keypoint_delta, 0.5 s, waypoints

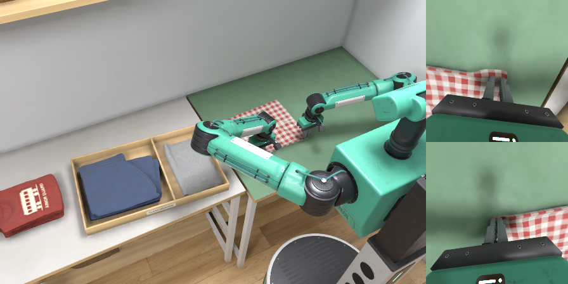R 472 1371 1206, -1 100 1, -90 0 -44, 3. L 243 1371 1089, 0 100 0, -90 0 -44, 12. Base. Camera 2166, 2 76 64, 100 -3 0

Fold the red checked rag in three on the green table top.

R502494499508500502492500494 L500492499500500498500500498 B500500500
